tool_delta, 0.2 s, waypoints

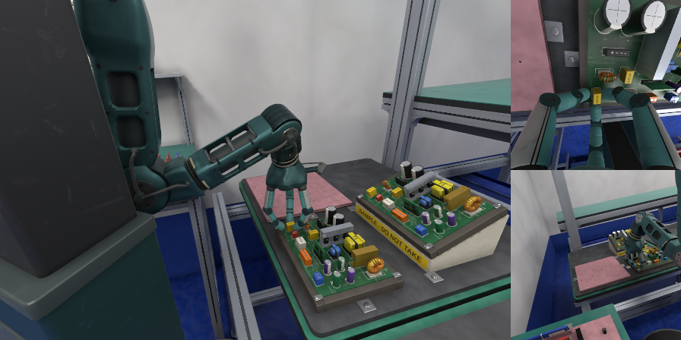R 58 346 472, 2 98 -17, -21 -17 -96, 23, tips 0 -20 152, 17 10 152, -17 10 152. Base. Camera 334, -3 40 92, 100 6 0

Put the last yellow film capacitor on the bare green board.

R500500499500500500501t500500500i500500500m500500501 B500500500
